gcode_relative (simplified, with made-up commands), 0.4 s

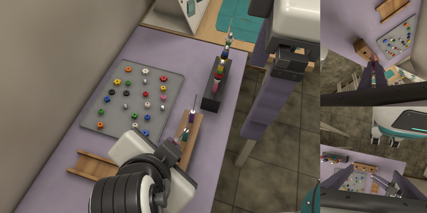R 287 -133 313, 0 0 -100, 0 100 0, 128. L 395 -116 127, -5 -71 -71, 88 -37 30, 10. Base. Camera 355 151 605, 14 -59 -79, -96 -27 3

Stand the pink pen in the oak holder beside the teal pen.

T2 G91 G1 X-13.7 Y-5.3 Z1.6 A3.4 B15.1 C16.1 S0.0
